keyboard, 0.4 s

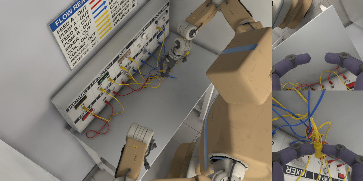R 24 1258 830, -45 89 -6, 12 -1 -99, 7, tips 0 -11 128, 0 12 129. L -76 1158 363, -5 99 13, -94 0 -33, 22, tips 0 20 130, 0 -19 131. Base. Camera 1390, -7 86 50, 100 9 0

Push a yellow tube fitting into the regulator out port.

R> a25 r24 w61 e25 x7
